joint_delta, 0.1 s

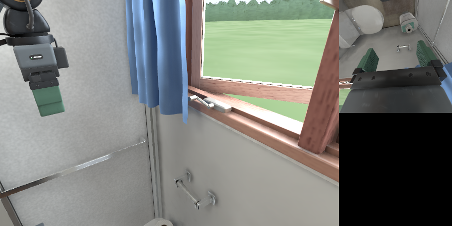R joints -6 -17 83 0 113 6, 297 25 1449, 0 0 -100, 0 100 0, 94. Torso joints 595. Camera 296 -420 1587, 48 77 -43, 84 -54 -3

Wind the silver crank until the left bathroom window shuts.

hold
